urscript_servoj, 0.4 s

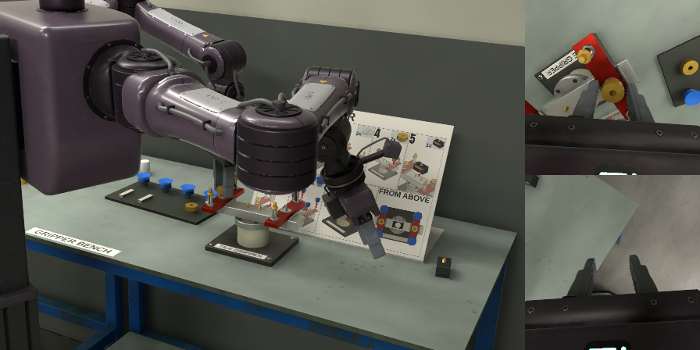R joints 93 96 -92 133 -80 -23 -26, 389 -405 183, 37 -21 -91, -49 -87 0, 44. L joints 99 23 -109 104 -73 4 157, 433 61 121, 0 0 -100, 22 97 0, 37. Torso joints 765. Base. Camera -486 -1145 714, 61 71 -35, 77 -64 3
servoj([1.6164, 1.6779, -1.6075, 2.3285, -1.3948, -0.4008, -0.4496]) # right
rq_move(153) # right
servoj([1.7341, 0.4035, -1.8984, 1.8190, -1.2813, 0.0761, 2.7468]) # left
rq_move(169) # left
set_torso([0.765])
set_base([0.000, 0.000, 0.0000])

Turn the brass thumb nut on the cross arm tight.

servoj([1.7350, 0.4057, -1.8983, 1.8197, -1.2822, 0.0774, 2.7436]) # left
rq_move(255) # left
set_base([0.000, 0.000, -0.0001])
